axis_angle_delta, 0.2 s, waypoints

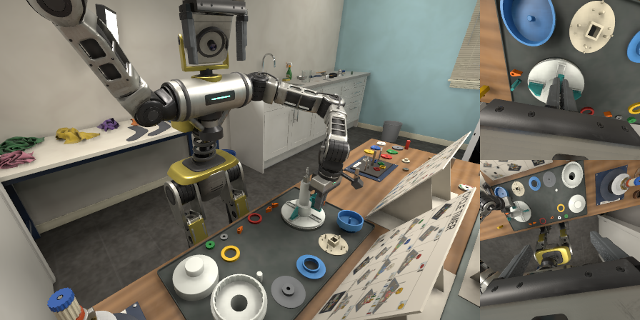R 310 -142 560, 0 0 -100, 0 -100 0, 110. L 415 157 89, -13 -1 -99, -1 -100 1, 4. Base. Camera 728 -448 578, -69 58 -44, 66 75 -3

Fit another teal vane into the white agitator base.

right position: 0.0 0.0 0.0
left position: 0.0 0.0 -2.1; rotation: 0.66 -0.61 0.45 0.2; gripper: 0.0
base: 0.0 0.0 0.0
